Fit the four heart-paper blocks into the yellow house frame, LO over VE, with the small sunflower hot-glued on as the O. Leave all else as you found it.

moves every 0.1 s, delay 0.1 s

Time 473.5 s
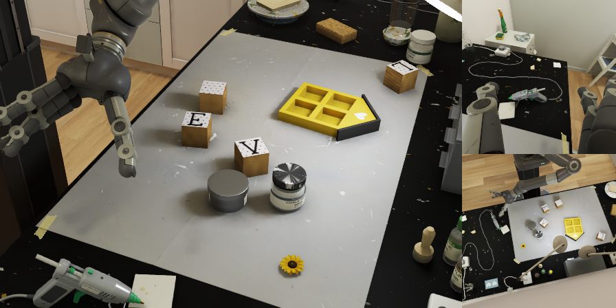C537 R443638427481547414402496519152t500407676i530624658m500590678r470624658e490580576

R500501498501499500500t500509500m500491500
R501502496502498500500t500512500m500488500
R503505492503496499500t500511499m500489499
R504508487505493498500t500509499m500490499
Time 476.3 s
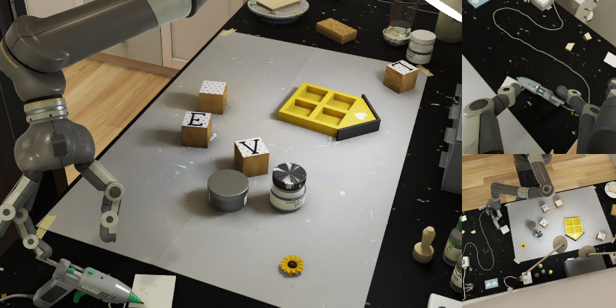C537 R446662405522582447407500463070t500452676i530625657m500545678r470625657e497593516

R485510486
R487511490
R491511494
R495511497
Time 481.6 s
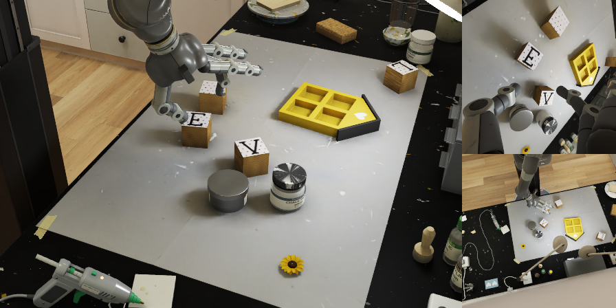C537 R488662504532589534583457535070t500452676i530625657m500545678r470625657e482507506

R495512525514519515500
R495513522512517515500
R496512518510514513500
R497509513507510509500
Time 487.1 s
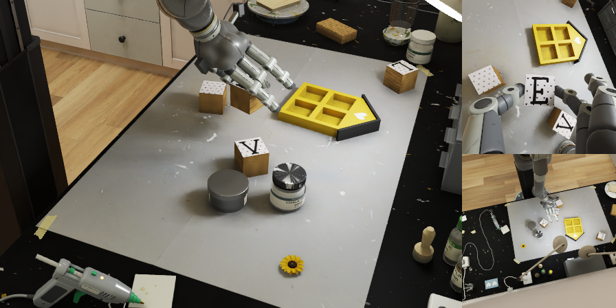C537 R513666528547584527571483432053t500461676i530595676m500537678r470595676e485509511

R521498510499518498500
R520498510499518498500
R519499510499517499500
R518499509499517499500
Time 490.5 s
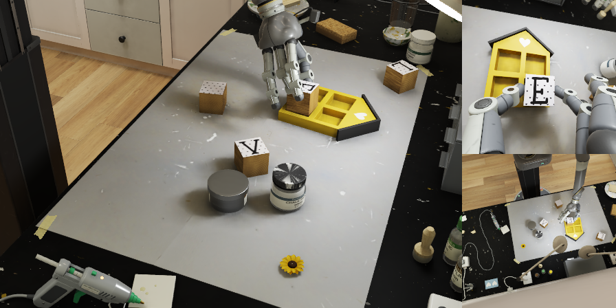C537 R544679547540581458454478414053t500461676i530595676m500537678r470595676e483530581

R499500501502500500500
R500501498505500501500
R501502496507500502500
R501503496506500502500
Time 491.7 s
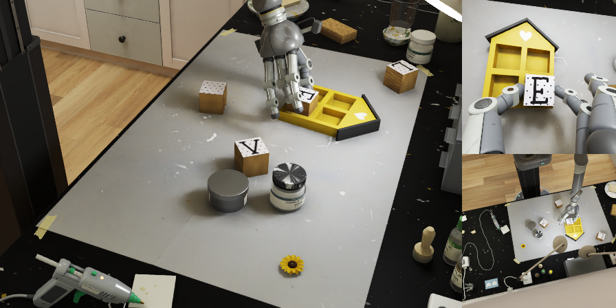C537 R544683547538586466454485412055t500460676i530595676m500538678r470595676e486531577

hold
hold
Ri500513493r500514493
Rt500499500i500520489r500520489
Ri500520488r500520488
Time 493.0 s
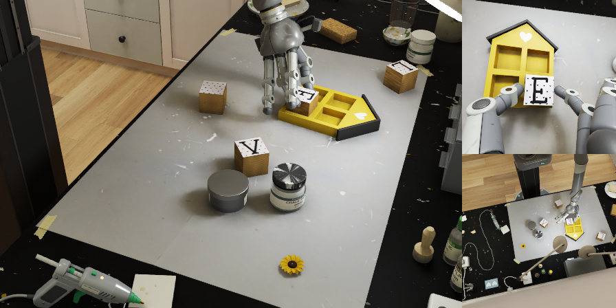C537 R544682547538586466454485412062t500457676i530622659m500542678r470622659e485529577

R498478500500497500500
R497478500499495500500
R494483500499491500500e494481491
R491488501500488501500e499482481
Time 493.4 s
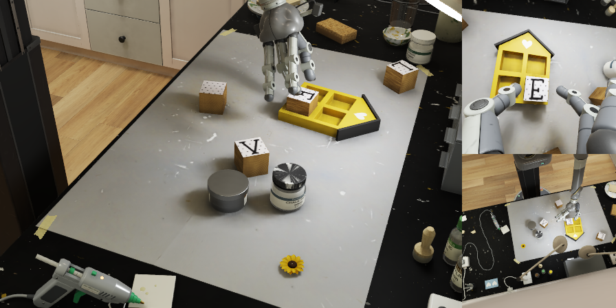C537 R544672547540585467458485411069t500453676i530625657m500545678r470622659e482521576

R489493501500485501500e504484472
R488495502500483500500e507486468
R487497503501483500500e507489467
R487497502501483500500
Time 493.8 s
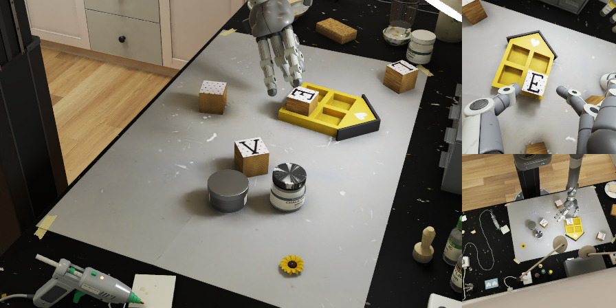C537 R539668547546586476479484404069t500453676i530625657m500545678r470622659e483513565

R487498501501483500500
R487498502501483500500
R486499502500483500500
R485499502500482500500
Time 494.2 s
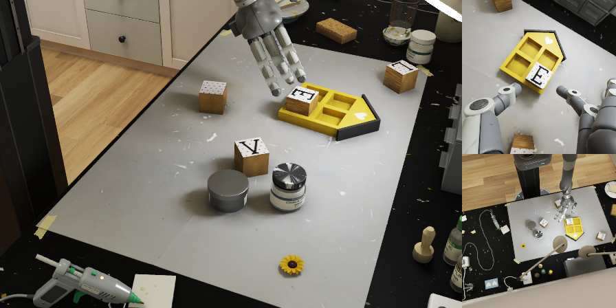C537 R533667549550586489505485401069t500453676i530625657m500545678r470622659e485510551

R485499501501482500500e504498468
R485499501501483500500e504499468
R484500501500483500500
R483500501500483500500
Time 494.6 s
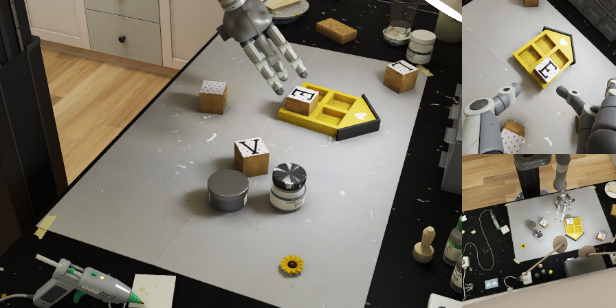C537 R527667550552585503532484406069t500453676i530624657m500545678r470622659e487509540

R483500501501483500500
R483500500501482500500
R483500500501482500500
R482500501500483501500
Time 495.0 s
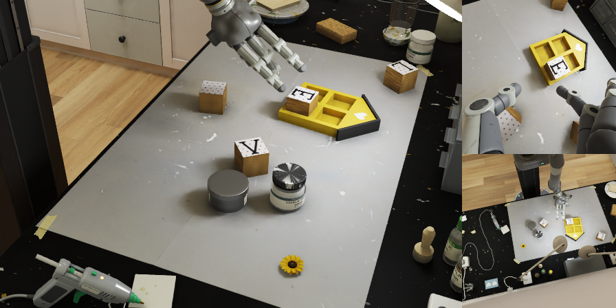C537 R519667551549585517556484419069t500453676i530625657m500545678r470622659e488509530

R482501501500483501500
R482501500500483500500
R482501500501483500500
R481502501501483500500
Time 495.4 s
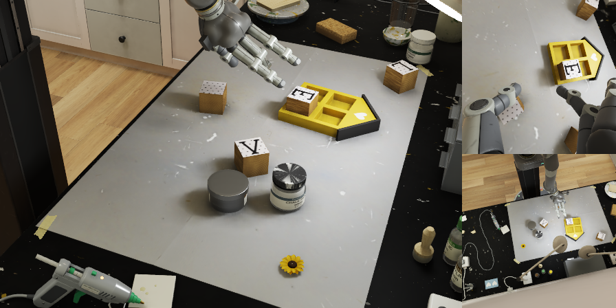C537 R511667551543586529575484436069t500453676i530624657m500545678r470622659e487509522

R480502501500483501500e499502490
R480502501500483501500e499501492
R481503501500483500500e500503491
R480504500500483500500e500504491
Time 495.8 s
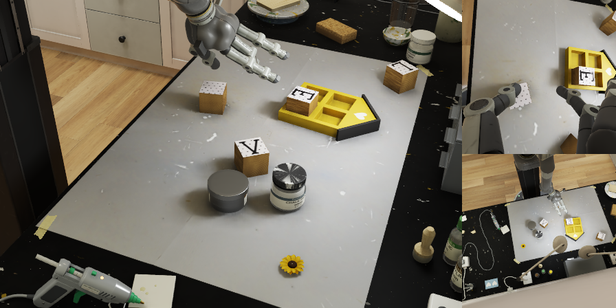C537 R502668552533586540590484459069t500453676i530624657m500545678r470622659e487510516

R482504501501485500500e501504493
R485503501501487501500e501504494
R489503501500491501500
R493503500500495500500
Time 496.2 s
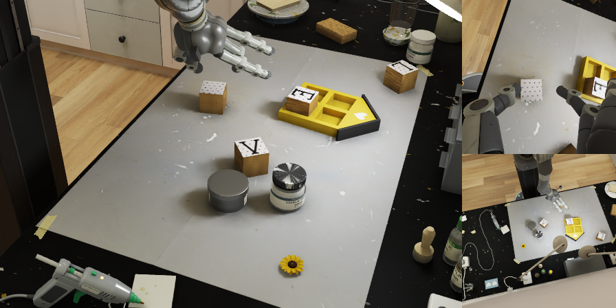C537 R494669552523585547597484481069t500453676i530625657m500545678r470622659e488512514

hold
hold
hold
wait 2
R500505500t500502500m500496500r500502498
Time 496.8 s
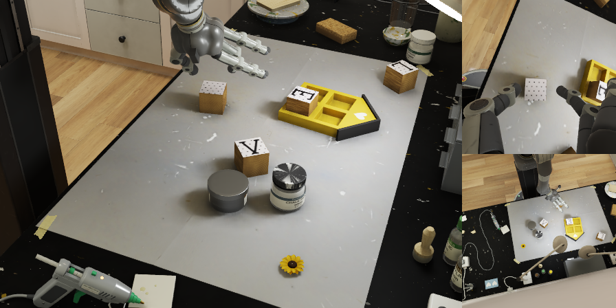C537 R492670552521585548598484485069t500453676i530625657m500545678r470622659e488513513

R500511500t500505500i500495504m500492499r500499500
R500517500t500502500i500499500m500497500r500502498
R500522500i500501499m500502500r500505496
R500524500t500499500r500505496
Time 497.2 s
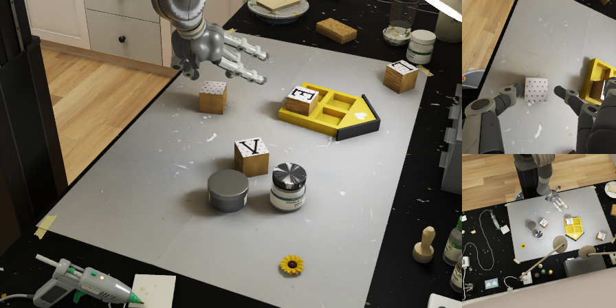C537 R492675552521585548598484485062t500455676i530621659m500540678r470619662e491518513

R500522500m500502500r500504496
R500516500
R500509500r500502498
R500504500r500503497
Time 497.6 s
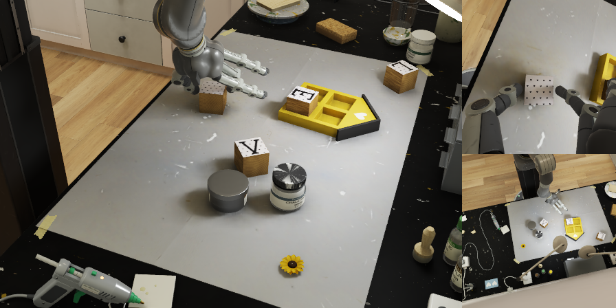C537 R492684552521585548598484485065t500455676i530624657m500543678r470622660e495528512

Re502500506
Rr500505496
Rt500504500m500496500r500504497
Rt500505500m500495500
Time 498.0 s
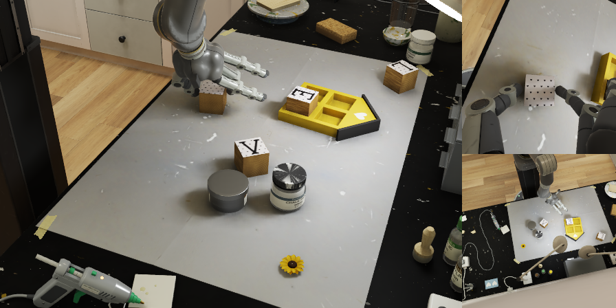C537 R492685553521585548598484485065t500455676i530624657m500543678r470622659e496529514

Rt500505500m500495500
Rt500505500m500495500
Rt500505500m500495500
Rt500501500m500498500
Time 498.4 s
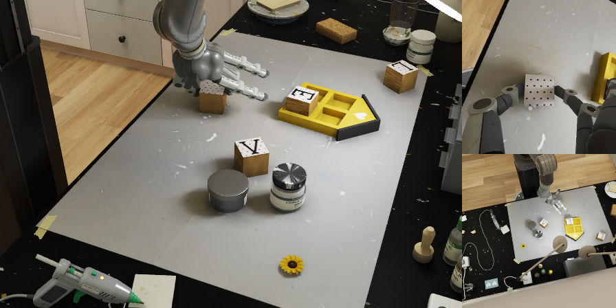C537 R492685552521585548598484485055t500460676i530624657m500538678r470624658e496529514

Rt500504499i500498502m500494499r500499500
Rt500507498i500493506m500489497r500496504
Rt500508498i500493506m500487497r500492506
Rt500509498i500492506m500487497r500492506
Ri500492506r500492506
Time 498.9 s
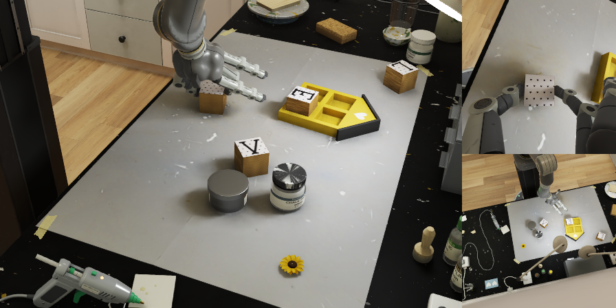C537 R492685552521585548598484485053t500461676i530619662m500537678r470618663e496529514

Ri500492506r500492505
Ri500492505r500492505
R500499500i500492505r500493504
R500495500i500492505r500493504
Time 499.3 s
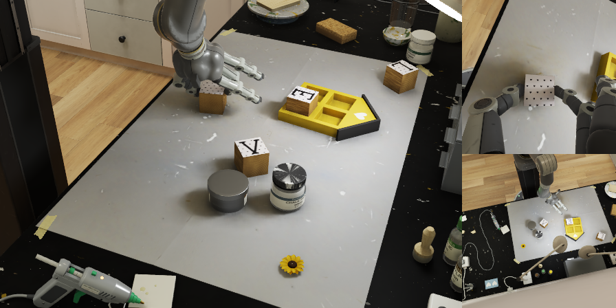C537 R492685552521585548598484485053t500461676i530610669m500537678r470607670e496529514

R499490500i500492505r500494503
R500482500i500493504r500495503
R501475500i500496502r500496502
R504473499500503500500
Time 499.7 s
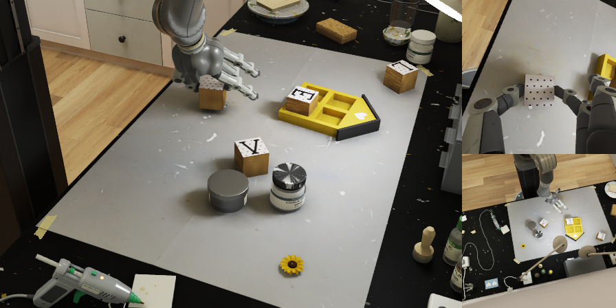C537 R492680552521585548598484485053t500461676i530600674m500537678r470600674e494524513

R508474498500508500500
R514479497500512500500i500498500r500498501
R518486496501514499500
R519491496501516499500i500497501e496492504
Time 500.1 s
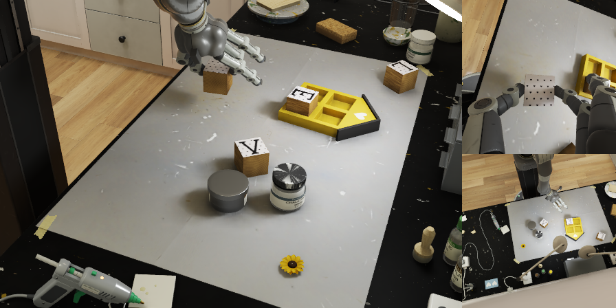C537 R496669551526586545595484474053t500461676i530597675m500537678r470597676e488512513

R520493496500517499500
R521493496500517499500
R521494496500518499500
R521495496500518499500
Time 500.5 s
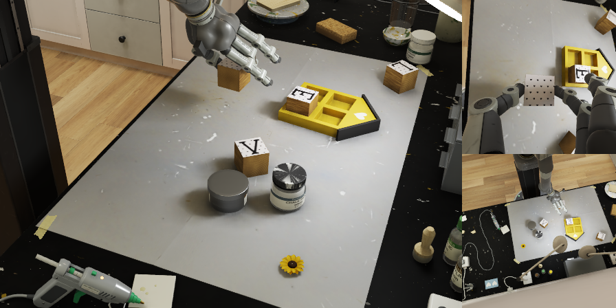C537 R505666550538585537585483451053t500461676i530595676m500537678r470596676e486509515

R521495496500517498500
R521495496500517498500
R521496496500518499500
R521496496500518499500
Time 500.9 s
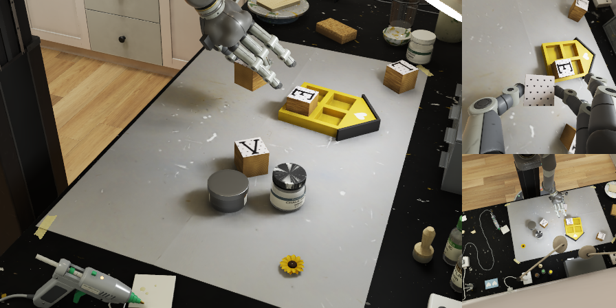C537 R515664548548584526569482429053t500461676i530595676m500537678r470596676e486508519

R521497497499517499500
R522497496499517499500e500498526
R522497496499518499500e500498527
R522497496499518499500e500499525
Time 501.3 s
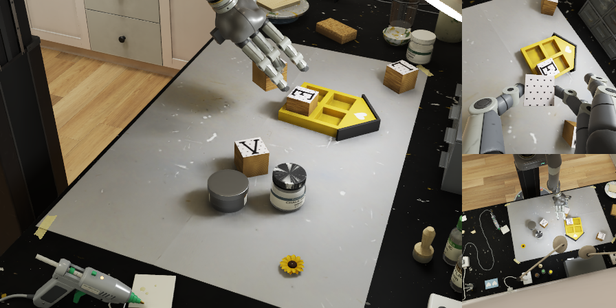C537 R525663546554584511547482413053t500461676i530595676m500537678r470596676e486506528

R521497496499518499500e499500526
R521498496499517499500
R522498497499517499500
R522498496499518499500
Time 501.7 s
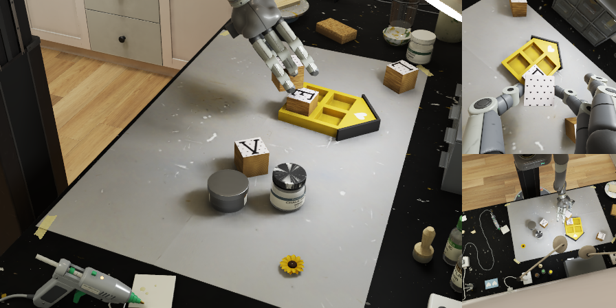C537 R535662544556583496521481404053t500461676i530595676m500537678r470596676e485506538

R521499496498518499500
R521499496498517499500
R522500497499517499500
R522500496499518500500
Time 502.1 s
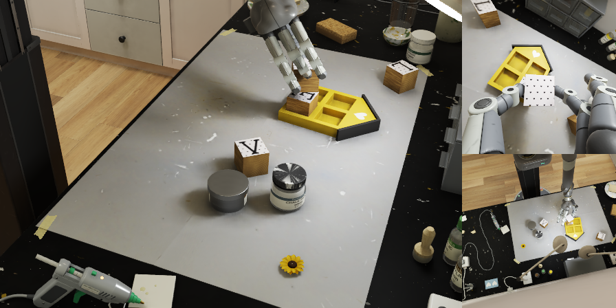C537 R544661542553582479494479402053t500461676i530595676m500537678r470596676e484508552

R521501496498517500500e491516551
R519501498498515499500e492520547
R517501499499513499500
R516504497499511499500
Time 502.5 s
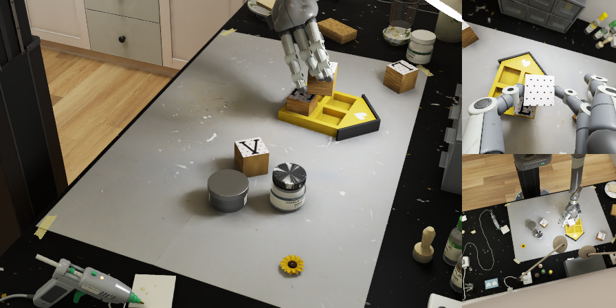C537 R554662540547581466469478407053t500461676i530595676m500537678r470596676e481515570

R514509496499510500500
R510515497499509500500
R505519498500506500500
R502521499
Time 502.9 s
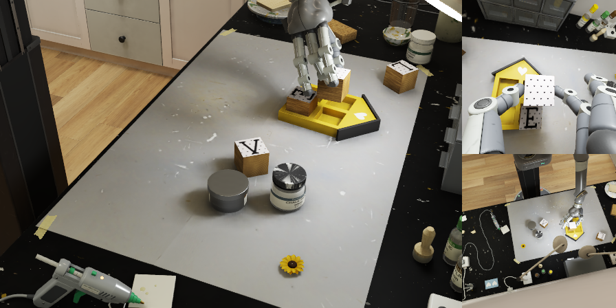C537 R560666539541581458455477414053t500461676i530595676m500537678r470596676e485522570

R500519500
R499516500
R500511501
R500506500
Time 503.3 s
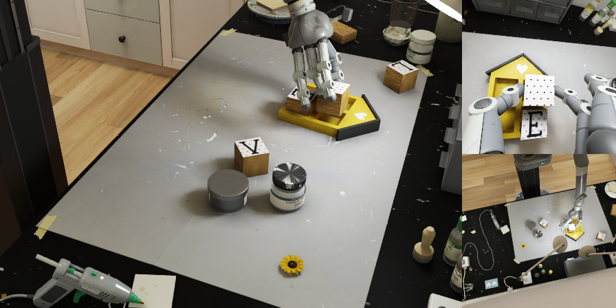C537 R560674539540581457453478414053t500461676i530595676m500537678r470596676e488530572

hold
hold
R500500500
hold
hold
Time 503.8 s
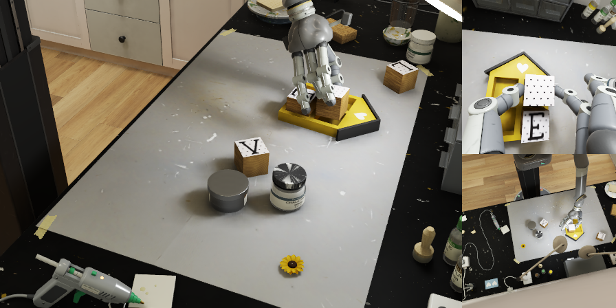C537 R560676539540581457453478414053t500461676i530595676m500537678r470596676e489532572

hold
R499501499500501499500
R499503499
R500504500
R501504500
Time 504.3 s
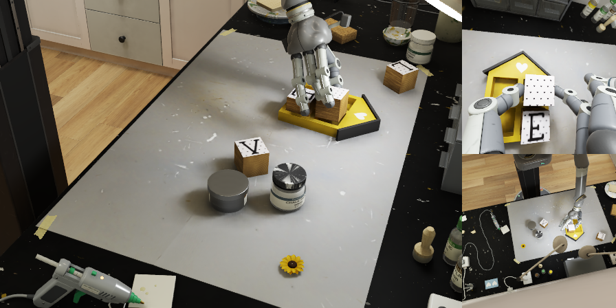C537 R560677539540581457453478415053t500461676i530595676m500537678r470596676e488533573

R500503501
R499502502
R499501503
R499500503
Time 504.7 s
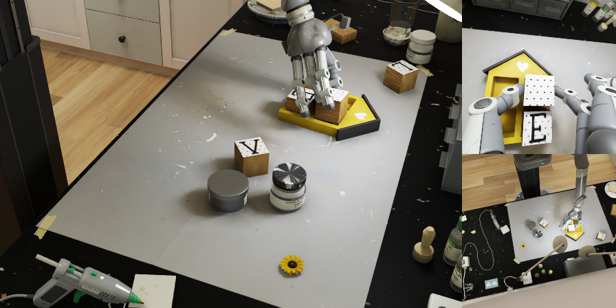C537 R560679539541581457452478415053t500461676i530595676m500537678r470596676e489534574

R499500501502500501500
R500501499505500501500
R501502497506500502500
R501503497506500502500
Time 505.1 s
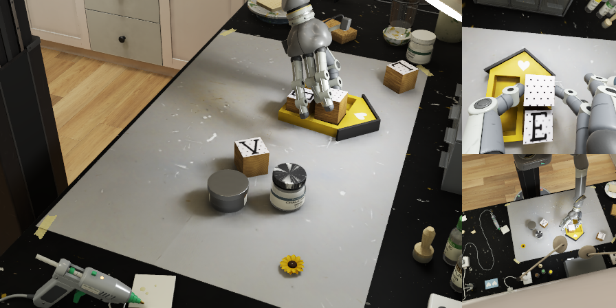C537 R560679539539583460453481414053t500461676i530595676m500537678r470596676e489533572

R501505497504500501500
R501506498
R500507499
R500507499t500506499m500490498
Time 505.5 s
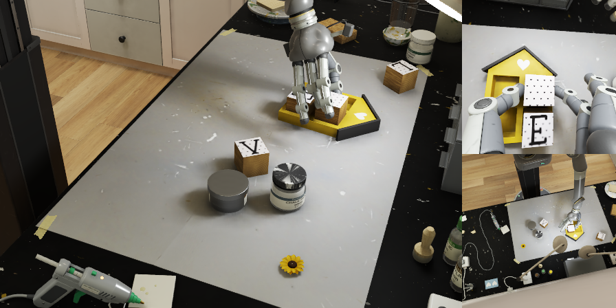C537 R560682539538585464453484413053t500461676i530595676m500537678r470596676e491533568

R500504499t500502500m500497500
Rt500499500m500501500
Rt500498500m500502500
Rt500497500m500503500
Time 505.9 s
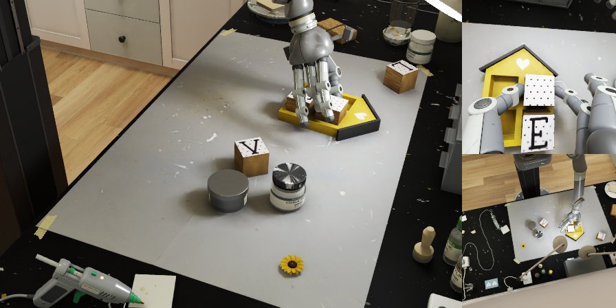C537 R561683538538585464453484413056t500460676i530595676m500538678r470596676e492535569

hold
Ri500502499r500502499
Ri500515492r500515492
Ri500517491r500520487
Ri500516490r500519487
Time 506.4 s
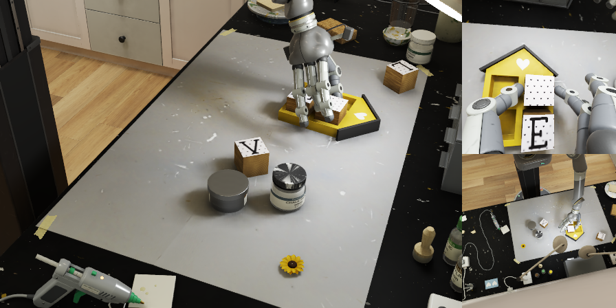C537 R561683538538585464453484413060t500458676i530599674m500541678r470601674e492535569

Ri500515489r500512491
Ri500513490r500510493
Rr500506495
Ri500505496
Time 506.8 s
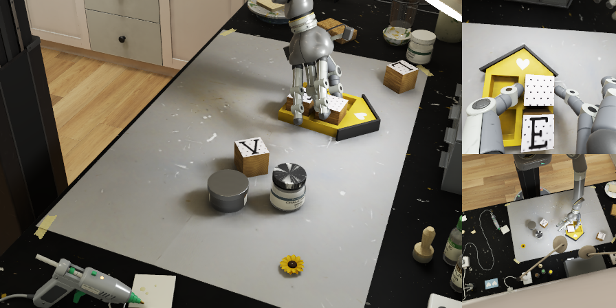C537 R560683538538585464453484413060t500457676i530620661m500541678r470621660e492535569

R500497500r500501498
R500492500t500496500m500504500r500503497
R500485500t500495500m500505500r500505496
R500480500
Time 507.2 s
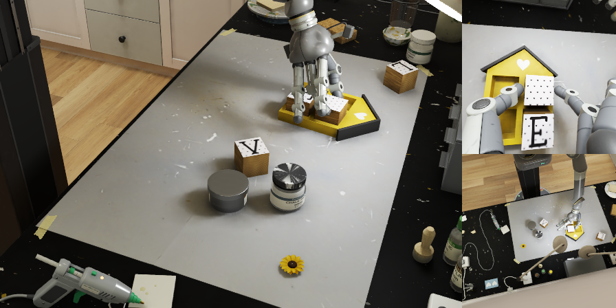C537 R561681538538585464453484413061t500457676i530625657m500541678r470621661e491534568

R504476502500498500500r500503497
R508476506500495500500
R514480513500491500500
R520485517500487499500
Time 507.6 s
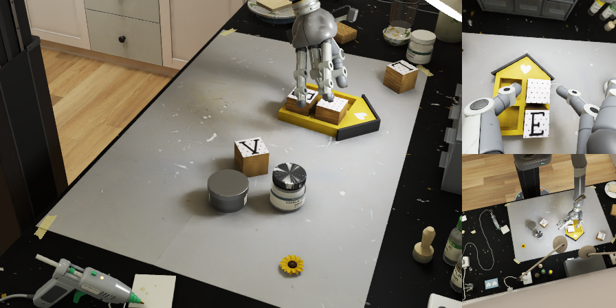C537 R562672540540585466456484411069t500453676i530625657m500545678r470625657e489525565

R525490520500485499500
R526494522500484499500e501503501
R527497522500483499500e502506502
R528497524500483499500
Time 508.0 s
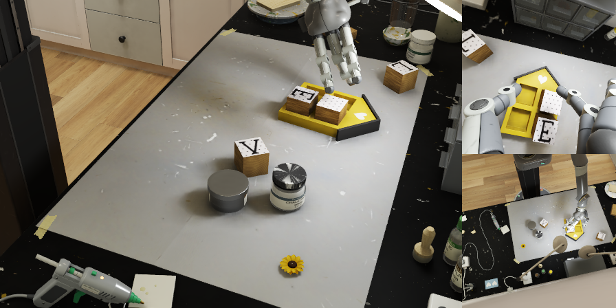C537 R573667549547585475477484404069t500453676i530625657m500545678r470625657e489524564

R529497524500483499500
R529498523501482498500
R529500524501482498500
R529500525500483499500e509514488
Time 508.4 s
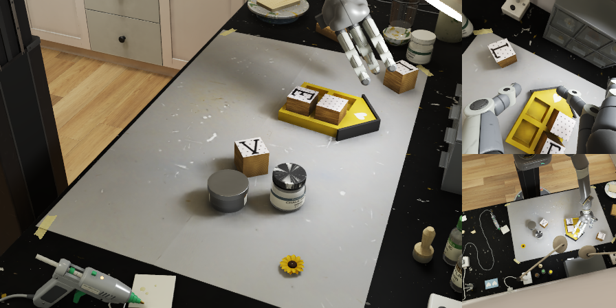C537 R585666560553584488503484401069t500453676i530625657m500545678r470625657e491527562

R529501524500483499500e515515468
R529502521501483499500
R528503520502483499500
R528503522502484499500
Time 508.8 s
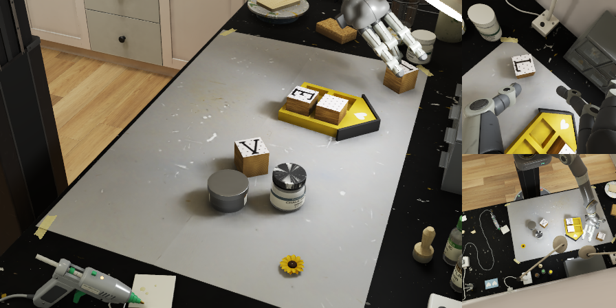C537 R597667571555583502529484406069t500453676i530625657m500545678r470625657e497534550

R526505520501485499500
R523506516501487499500
R517505512502490499500
R510504508502494499500
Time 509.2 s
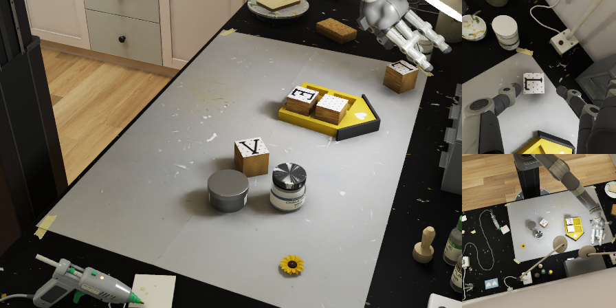C537 R608669580554583515549484415069t500453676i530625657m500545678r470625657e503551532

R504503504501497499500
R501501501
hold
hold
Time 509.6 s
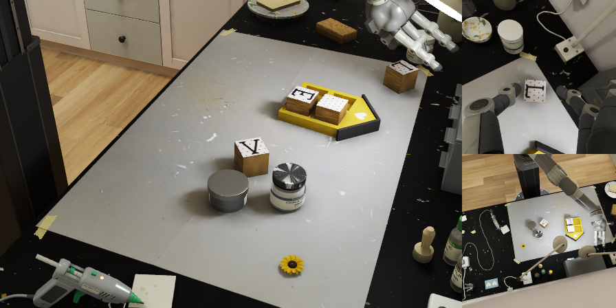C537 R611670583554582520554484418069t500453676i530625657m500545678r470625657e503557529

R500500500
hold
hold
R500505500t500501500m500498500
R499511500t500503500i500499501m500495500r500499501
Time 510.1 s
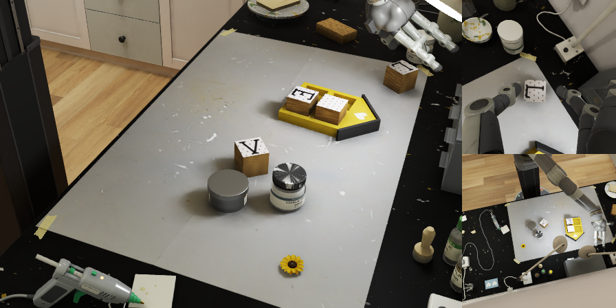C537 R611670583554582520554484417069t500453676i530625657m500545678r470625657e503557529

R499517501t500501500i500499500m500499500r500500501
R501521500i500500499
R500524500i500501499m500501500
R500522500
